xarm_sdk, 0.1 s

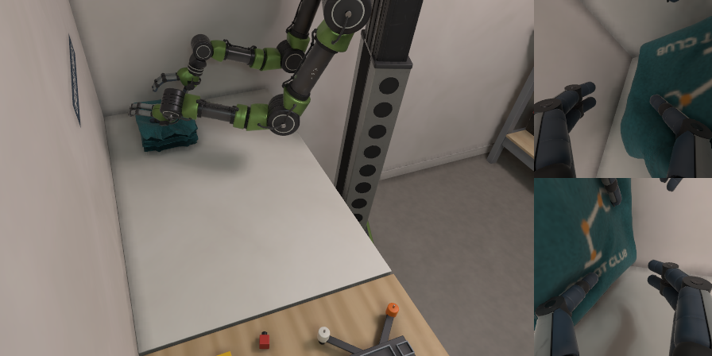R 659 -69 919, 84 26 -48, 46 14 87, 69, tips 0 -44 146, 12 43 147, -12 42 147. L 707 70 920, 82 -43 -39, -56 -42 -71, 76, tips 0 47 146, 12 -46 147, -12 -45 146. Base. Camera 305 1298 1791, -3 -72 -69, -100 1 2
right.set_servo_cartesian([658.8, -68.7, 918.5, 119.0, 0.0, 107.1])
right.set_gripper_position(468)
right.move_thumb(0.0, -44.2, 145.6)
right.move_index(11.5, 42.5, 147.0)
right.move_middle(-11.5, 42.2, 147.1)
left.set_servo_cartesian([707.1, 69.6, 919.8, -118.8, -35.6, -99.9])
left.set_gripper_position(510)
left.move_thumb(0.0, 47.2, 145.5)
left.move_index(11.5, -45.6, 146.7)
left.move_middle(-11.5, -45.5, 146.3)
base.move(0.0, 0.0, 0.0)

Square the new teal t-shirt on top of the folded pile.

right.set_servo_cartesian([658.7, -69.0, 913.0, 119.1, 0.0, 107.1])
right.set_gripper_position(547)
right.move_thumb(0.0, -55.1, 145.3)
right.move_index(11.5, 42.1, 147.0)
right.move_middle(-11.5, 42.0, 147.1)
left.set_servo_cartesian([709.4, 80.7, 917.9, -118.8, -35.5, -100.0])
left.set_gripper_position(515)
left.move_thumb(0.0, 46.9, 145.5)
left.move_index(11.5, -45.5, 146.7)
left.move_middle(-11.5, -45.8, 146.3)
